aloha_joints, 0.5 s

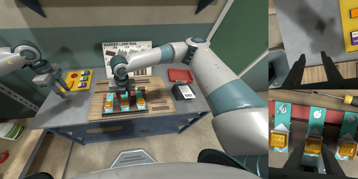R joints 92 15 -94 118 90 -86 104, 454 18 98, 0 0 -100, -1 -100 0, 47. L joints 87 64 -79 117 -88 98 -38, 517 369 148, 0 0 -100, 100 -1 0, 45. Torso joints 631. Base. Camera 133 -6 573, 65 -7 -76, -11 -99 0
[1.512, 1.123, -1.370, 2.042, -1.532, 1.711, -0.658, 0.35, 1.613, 0.260, -1.639, 2.057, 1.573, -1.501, 1.807, 0.36, 0.631, 0.000, 0.000, 0.000]

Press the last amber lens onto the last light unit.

[1.512, 1.123, -1.370, 2.042, -1.532, 1.711, -0.658, 0.35, 1.597, 0.259, -1.652, 2.056, 1.551, -1.493, 1.808, 0.29, 0.631, 0.000, 0.000, 0.000]
